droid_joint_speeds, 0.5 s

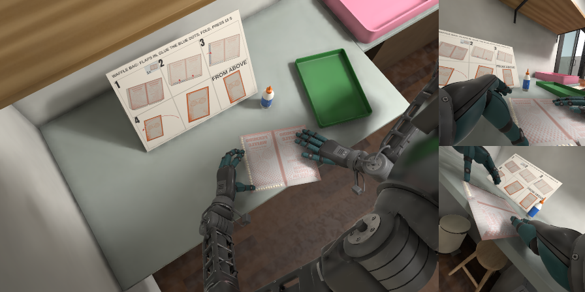R joints 7 34 -94 100 -48 -75 108, 213 -73 844, 24 0 -97, 97 4 24, 30, tips 55 104 74, 27 144 96, 4 153 102, -18 145 98. L joints 20 51 -77 83 7 33 71, 361 131 918, -11 -76 -64, -81 44 -39, 96, tips 15 12 123, 21 -103 125, 4 -106 125, -13 -107 122. Torso joints 671. Base. Camera 195 457 2070, 23 -27 -94, -76 -65 0

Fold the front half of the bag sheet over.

[-0.01, 0.05, 0.01, 0.12, 0.01, -0.05, -0.06, 0.70, 0.000, 0.000, 0.000, 0.000, 0.000, 0.000, 0.000, 0.000, 0.000, 0.000, 0.000, 0.000, -0.01, -0.05, 0.00, -0.08, -0.01, 0.03, -0.02, 0.00, -0.003, -0.001, 0.000, 0.000, 0.000, 0.000, 0.000, 0.000, 0.000, 0.000, 0.000, 0.000, 0.000, 0.000, 0.000, 0.000]
